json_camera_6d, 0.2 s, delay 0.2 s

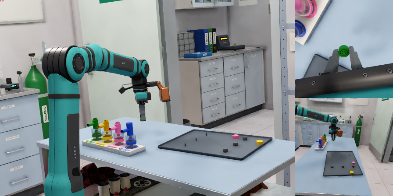R -21 88 1909, 9 98 17, -12 -16 98, 26. Camera 530, -8 -98 -17
{"arm": {"position": [-0.021, 0.088, 1.909], "rotation": [-0.988, 0.110, -0.108, -0.125, -0.160, 0.979], "gripper": 0.026}}

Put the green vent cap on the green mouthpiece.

{"arm": {"position": [-0.127, 0.072, 1.907], "rotation": [-0.883, 0.154, -0.444, -0.462, -0.120, 0.878], "gripper": 0.000}}
